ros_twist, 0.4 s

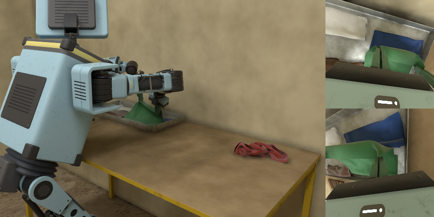R 631 -34 887, 26 34 -90, 10 -94 -33, 2. L 672 140 933, 34 -1 -94, 0 -100 1, 3. Base. Camera -667 -1180 1366, 74 63 -26, 65 -76 1

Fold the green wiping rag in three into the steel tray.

right_twist: {linear: {x: -0.001, y: 0.000, z: 0.015}, angular: {x: 0.00, y: 0.00, z: 0.00}}
right_gripper: {position: 0.000}
left_twist: {linear: {x: 0.007, y: -0.007, z: 0.034}, angular: {x: 0.00, y: 0.00, z: 0.00}}
left_gripper: {position: 0.000}
cmd_vel: {linear: {x: 0.000, y: 0.000}, angular: {z: 0.000}}
